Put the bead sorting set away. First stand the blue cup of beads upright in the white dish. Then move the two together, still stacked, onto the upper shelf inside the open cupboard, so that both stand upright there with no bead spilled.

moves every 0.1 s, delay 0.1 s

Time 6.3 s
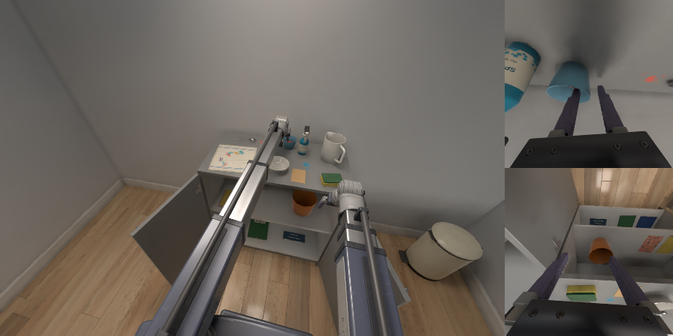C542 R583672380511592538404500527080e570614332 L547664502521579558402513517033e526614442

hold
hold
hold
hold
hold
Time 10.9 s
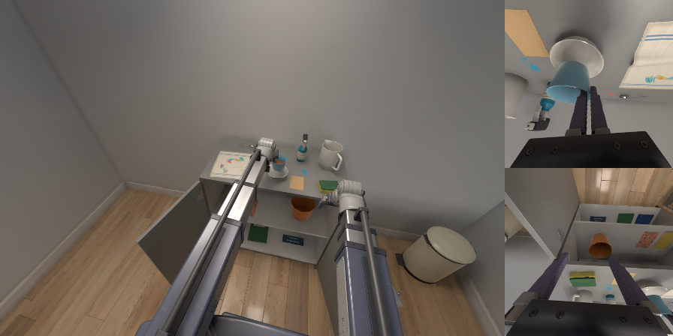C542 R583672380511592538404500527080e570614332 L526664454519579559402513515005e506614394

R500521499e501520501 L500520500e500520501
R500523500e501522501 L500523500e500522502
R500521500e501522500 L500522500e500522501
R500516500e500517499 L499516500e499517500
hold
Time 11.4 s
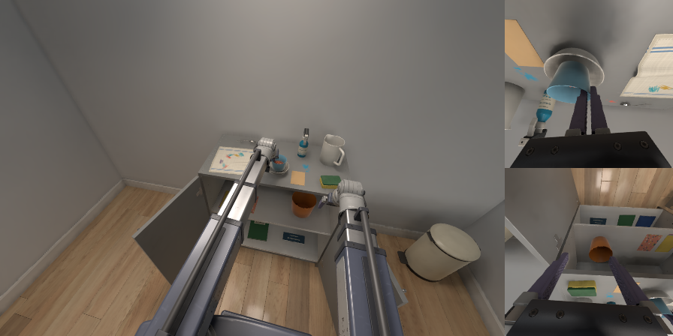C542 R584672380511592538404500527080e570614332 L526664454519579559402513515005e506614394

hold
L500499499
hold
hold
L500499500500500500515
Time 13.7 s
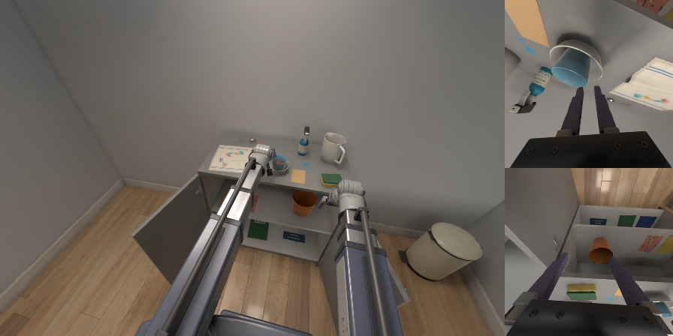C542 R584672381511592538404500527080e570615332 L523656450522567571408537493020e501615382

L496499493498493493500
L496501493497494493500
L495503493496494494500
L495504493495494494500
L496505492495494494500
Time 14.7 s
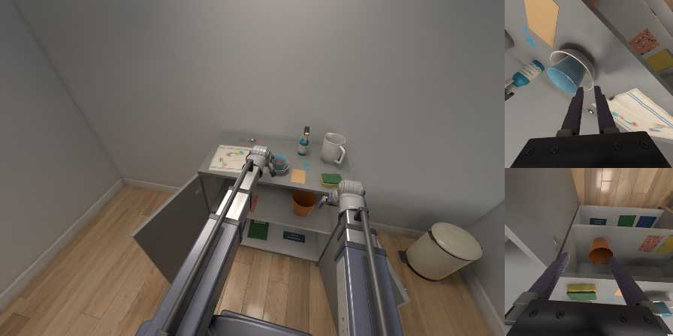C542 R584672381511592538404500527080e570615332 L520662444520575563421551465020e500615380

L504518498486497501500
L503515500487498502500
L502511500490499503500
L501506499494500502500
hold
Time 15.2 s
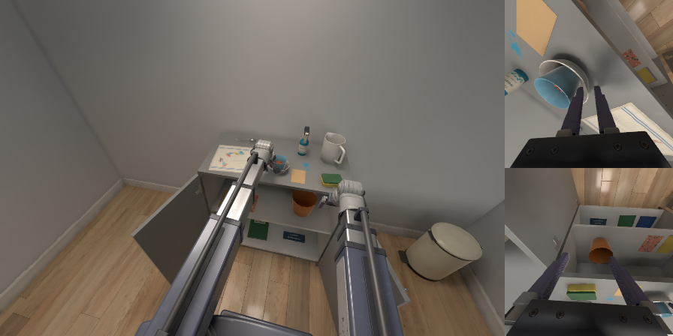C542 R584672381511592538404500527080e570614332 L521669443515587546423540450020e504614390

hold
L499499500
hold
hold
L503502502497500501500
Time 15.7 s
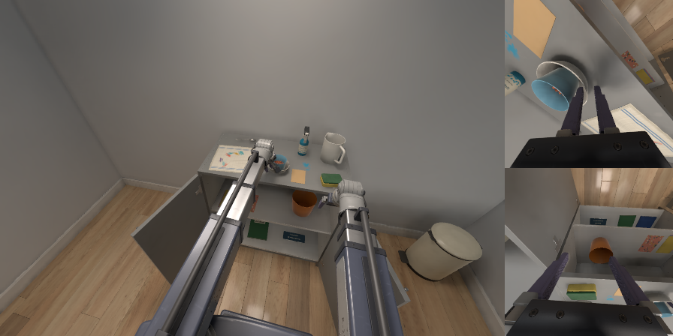C542 R584672381511592538404500527080e570614332 L521670443515588544422538450020e504614391

L506504503495500502480
L505503503
hold
hold
hold
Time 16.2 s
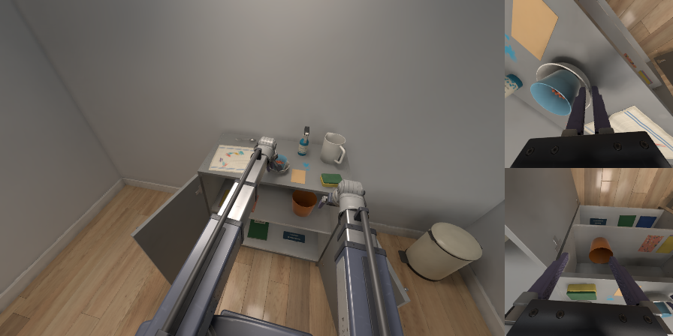C542 R584672381511592538404500527080e570614332 L523671444513591540422534448007e507614395

hold
hold
hold
hold
R500495499e500496500 L499496499e500496500
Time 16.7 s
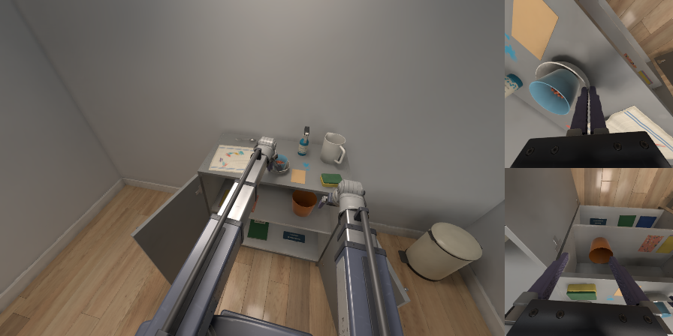C542 R584672381511592538404500527080e570614332 L523671444513591540422535448003e507614395

R500489499e500490500 L499489499e500490500
R500483499e500484500 L500483500e500484500
R500483500e500484500 L500482500e499484500
R500489500e500490500 L500488499e499490500
hold
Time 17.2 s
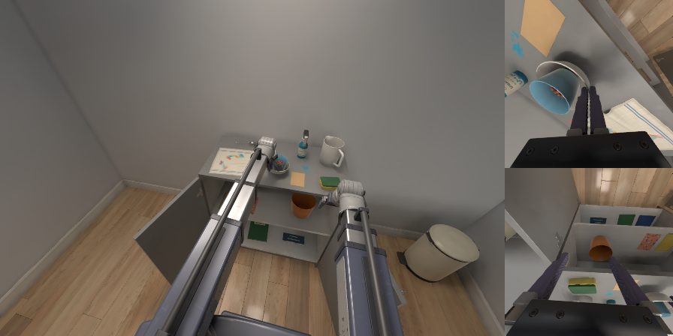C542 R584672380511592538404500527080e570615332 L523671444513591540422534448003e507615395

hold
L497499489
L494498477
L491498466500501499500
L489498460
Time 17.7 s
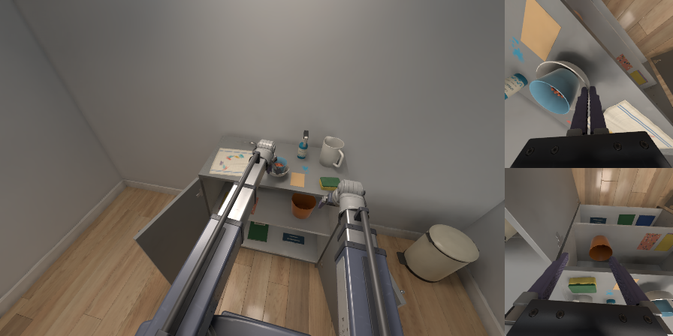C542 R584672380511592538404500527080e570614332 L521671437513591540422534448003e505614390

L488498457
L488498456
L488499457
L488499457
L488499457500501500500
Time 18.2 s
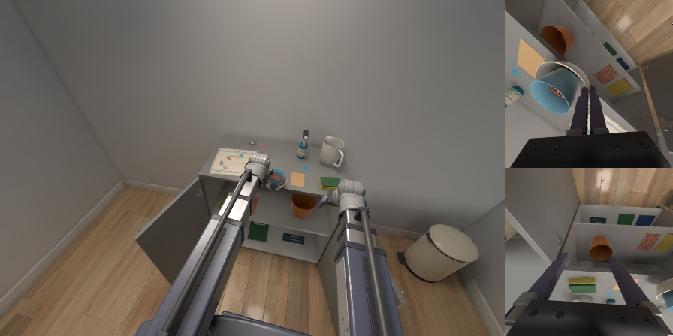C542 R584672380511592538404500527080e570615332 L515671414514591540421535449003e498615368

L489499458
L490499463
L492499469
L494499479
L496499487
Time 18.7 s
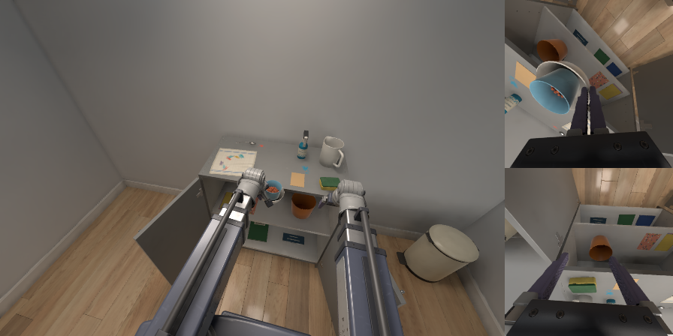C542 R584672381511592538404500527080e570615332 L509671395514591540421534449003e493615348

hold
L500499499
hold
hold
hold
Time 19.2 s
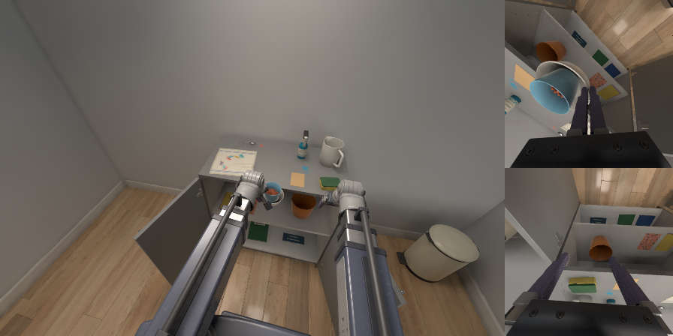C542 R584672380511592538404500527080e570615332 L509671393514591540421534449003e492615344

hold
R499500500 L500500499
R499503500e500504500 L500503499e500504499
R500507499e500508500 L500507500e500508500
R500511499e501512500 L500511500e500512500
R500515500e501516500 L500515500e499516500
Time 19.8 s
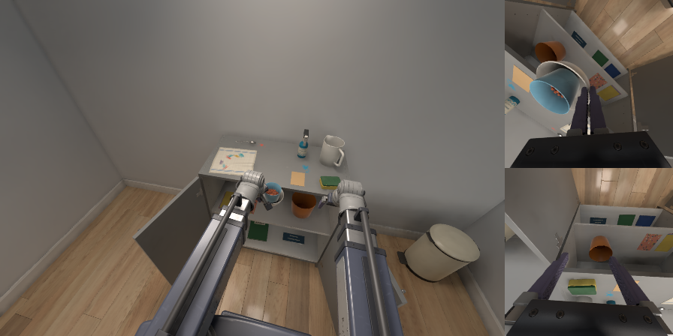C542 R584672380511592538404500527080e570614332 L509671393514591540421534449003e492614344

R500518500e501519500 L500518500e499519500
R500522500e501521501 L500521500e500521501
R500525500e501522502 L500524500e500522502
R500528500e501522504 L500527499e501522503
R500527500e501522502 L500527499e501522502
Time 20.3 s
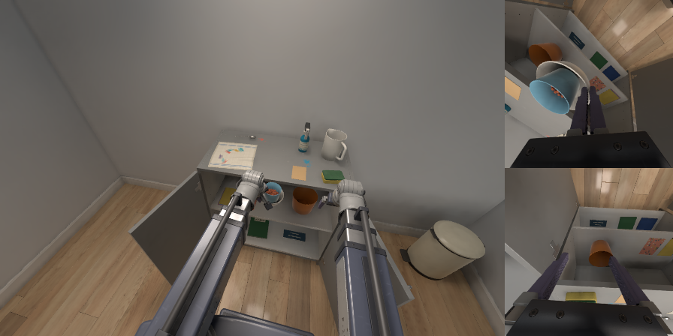C542 R584672380511592538404500527080e570613333 L509672393514591539421534449003e492613345

R500526500e500522501 L500526500e500522501
R500526499e500522500 L500526500e500522501
R500526500e500522500 L500525500e500522500
R500527500e501522501 L500526499e500522501
R499527500e500522501 L500526499e500522501
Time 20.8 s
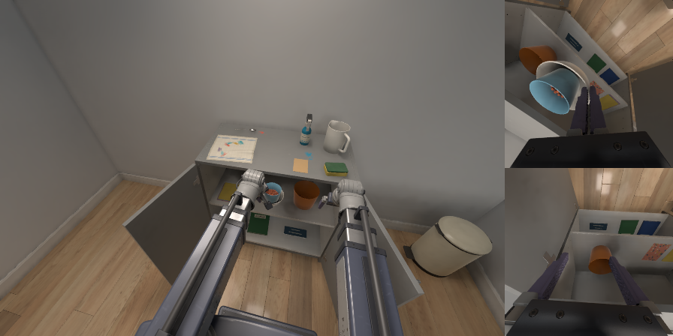C542 R584672381511592537404500527080e570613333 L509672393513591539421533449003e492613345

R499527500e500522500 L500526500e500522501
R500526500e500522500 L500526500e500522501
R500527499e501522500 L499526500e500522501
R500527499e501522500 L500526500e500522501
R500526500e500522500 L500525500e500522500
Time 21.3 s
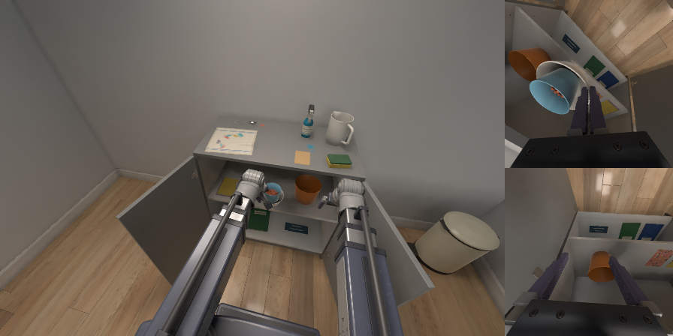C542 R584672380510592537404500527080e570613333 L509672393513591538421533449003e492613345

R500526500e500522500 L500525500e500522500
R500526500e500522500 L500525499e500522500
R500526500e501522501 L500526499e500522501
R500526500e501522501 L500526500e500522501
R500526500e500522500 L500526500e500522501
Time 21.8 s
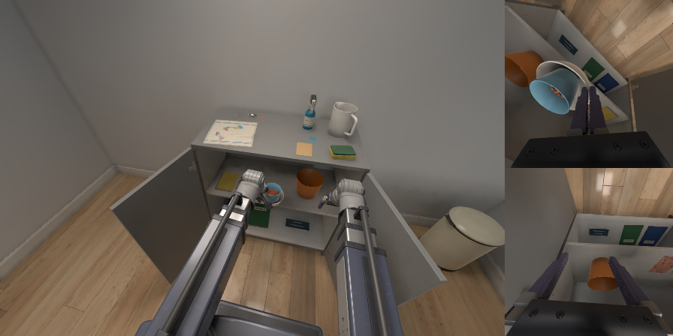C542 R584672381510592537404500527080e570613333 L509672393513591538421533449003e492613345

R500526500e500522500 L500525500e500522500
R500527500e500522501 L500526500e500522501
R500526499e500522500 L500526500e500522501
R500526499e500522500 L500526500e500522500
R500526500e500522500 L500526499e500522500
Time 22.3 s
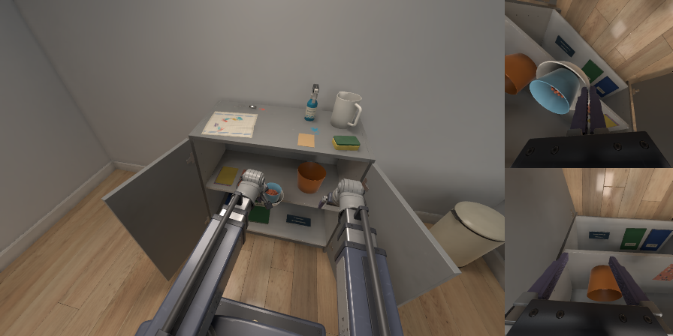C542 R584672380511592537404500527080e570613333 L509672393513591538421533449003e492613345

R500526500e500522501 L500525499e499522500
R499526500e500522500 L500526500e500522500
R499525500e500522500 L500525500e500522501
R500526500e501522501 L500526500e500522501
R500526500e501522501 L500525500e499522500
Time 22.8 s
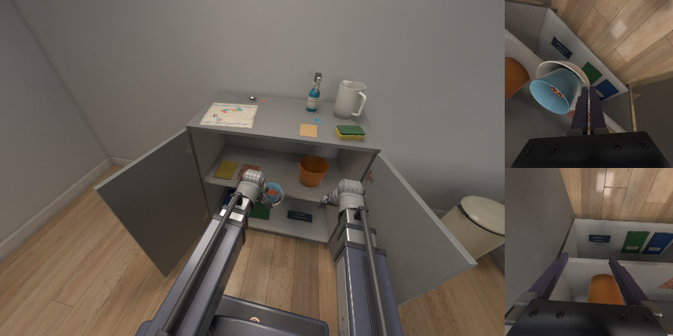C542 R584672380511592537404500527080e570613333 L509672393513591538421533449003e492613345

R500523500e500522499 L500523500e499522499
R500520500e499522496 L500519499e498522496
R500515500e500517497 L500514499e499517497
R500510500e500511499 L500509500e499511499
R500504500e500505499 L500504501e500505501
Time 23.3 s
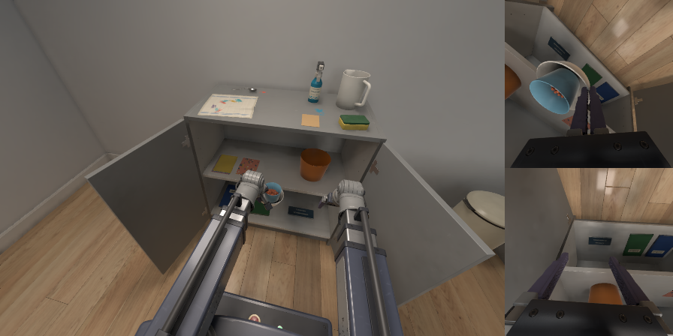C542 R584672381511592538404500527080e570614332 L509671393514591540421534449003e492614344

R500501499 L500501500
hold
hold
L500499502
L502499511
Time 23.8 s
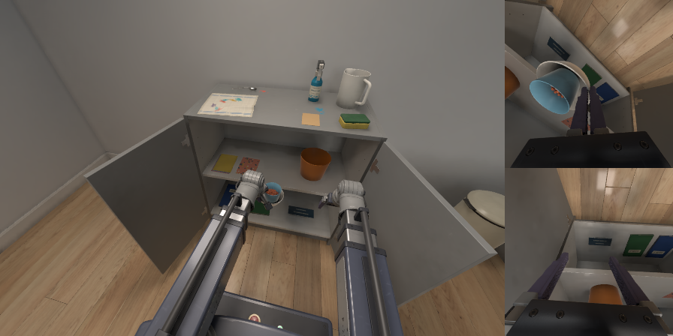C542 R584672380511592538404500527080e570615332 L509671393514591540421534449003e492615344

L505499523
L508499534
L510499541
L511499545501499500500
L510499544
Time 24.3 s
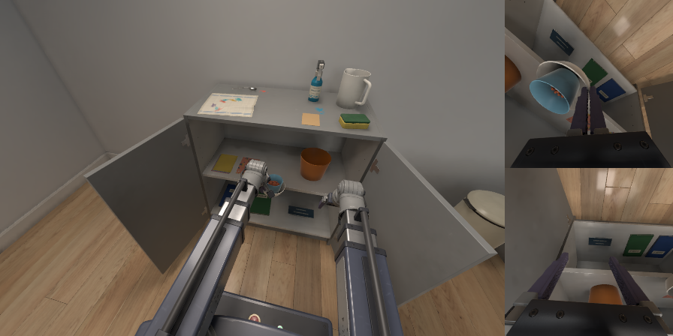C542 R584672380511592538404500527080e570614332 L513671409514591540421534449003e495614358

L510499544501499499500
L510499544
L511499544
L510499543501499500500
L509499539
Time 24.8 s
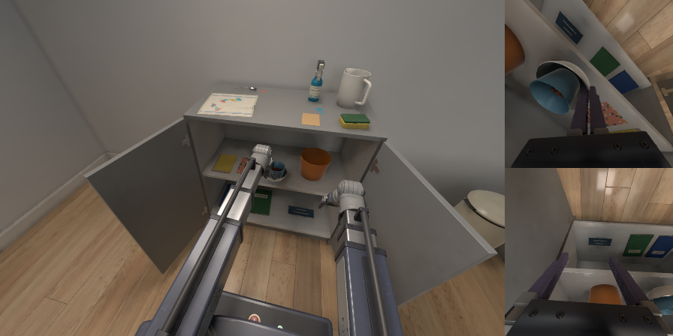C542 R584672380511592538404500527080e570614332 L518671433513591540422534448003e502614382

L507499531
L505498522
L503498512
L502499505
hold
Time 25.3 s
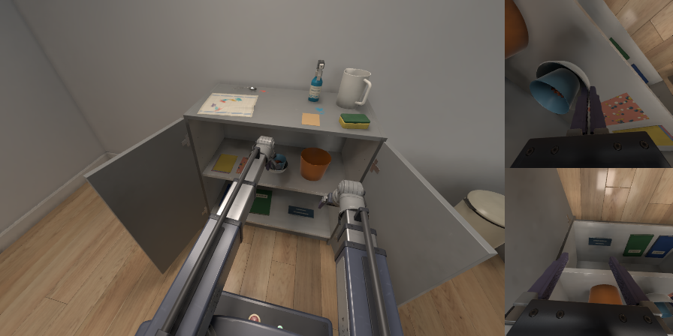C542 R584672380511592538404500527080e570614332 L521671446513591540422534448003e506614397

L500499500
hold
R500500500
R500504500e500506500 L500504500e499506500
R500511500e500512500 L500511499e500512500
R500515500e500516500 L500515499e500516500
R500514500e500515500 L500513500e500515500
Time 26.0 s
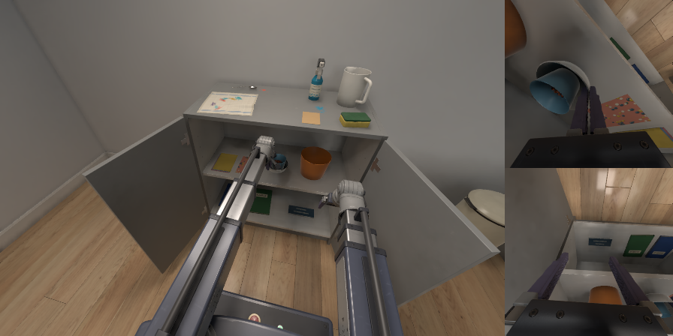C542 R584672380511592538404500527080e570615332 L521671446513591540422534448003e506615397

L500506500
hold
hold
hold
hold
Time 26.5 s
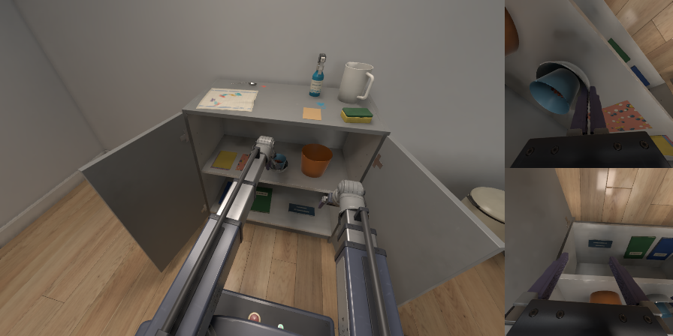C542 R584672380511592538404500527080e570615332 L521671446513591540422534448003e506615397

hold
R500501500 L500500500
L500501500
hold
hold
L500500500500500501513
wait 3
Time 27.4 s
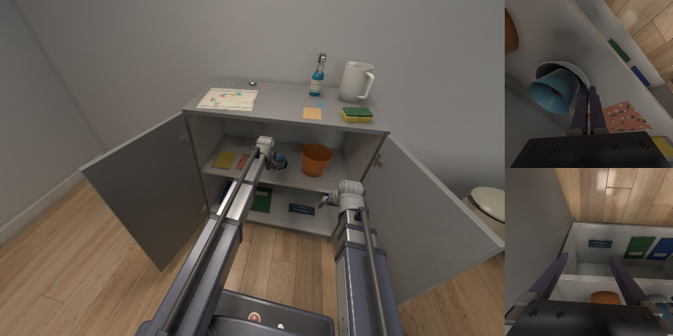C542 R584672381511592538404500527080e570615333 L521671446513591540422535448003e505615397

L500500500500499500500
hold
L499497499502500499500
L497492498507500498500
L495487497511500497500
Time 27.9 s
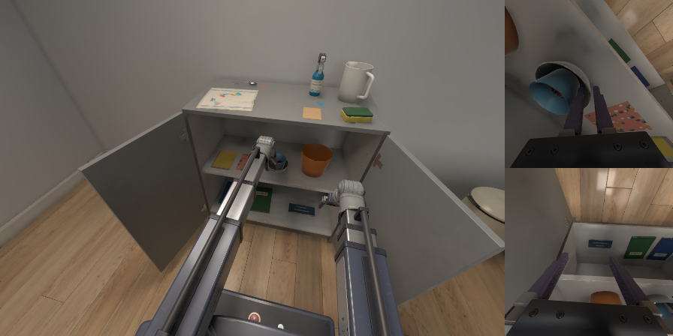C542 R584672381511592538404500527080e570614332 L521671446513590541423535447016e505614397

L495485497513500496500
L494485495511500496500
L493489492508500498500
L491494485504500499508
L490499476501500500500
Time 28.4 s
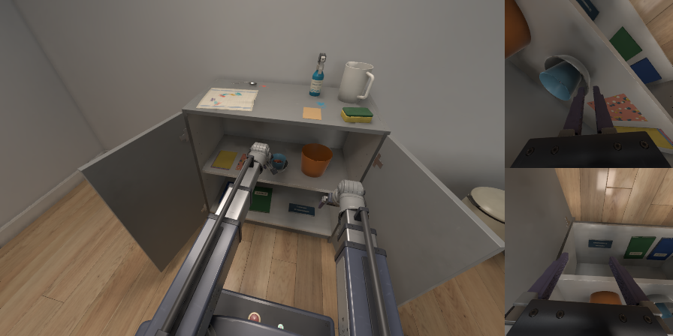C542 R584672381511592538404500527080e570614332 L518665444518580557425549455016e500614384

L488504466497500501536
L487509458493500502500
L486512455490500503540
L486512456489500503540
L488511461490500503540
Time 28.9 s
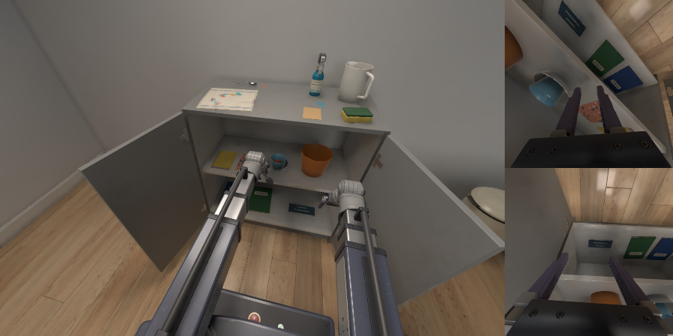C542 R584672381511592538404500527080e570614333 L512668425516585550424543452035e495614370

L491507472493500503536
L495504483496500502500
L498502493
L499501498499500500500
hold
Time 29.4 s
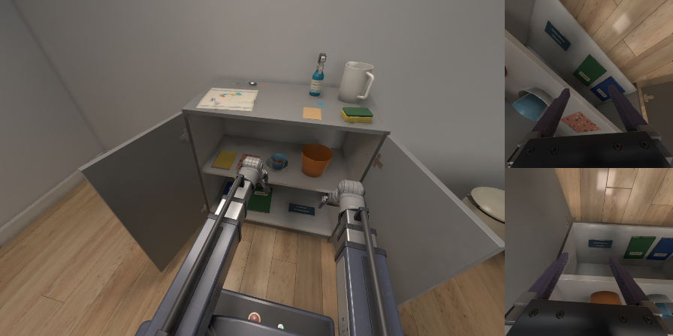C542 R584672381511592538404500527080e570614333 L508671412513590541422535447080e493614363

L500500500
hold
hold
hold
hold
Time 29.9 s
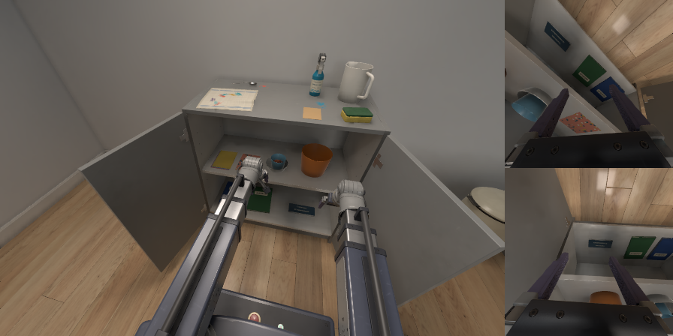C542 R584672381511592538404500527080e570614333 L508671412513591540422534447080e493614363

hold
hold
hold
hold
hold
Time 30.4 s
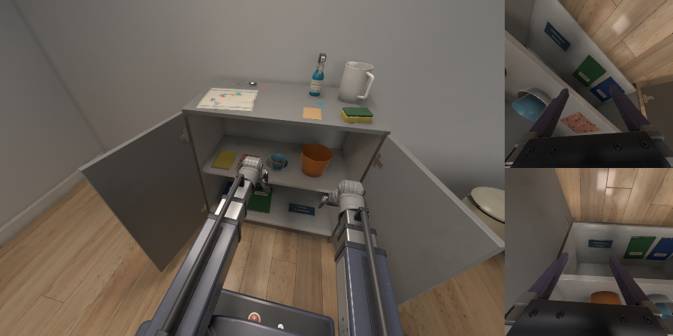C542 R584672381511592538404500527080e570614333 L508671412513591540422534447080e493614363

done
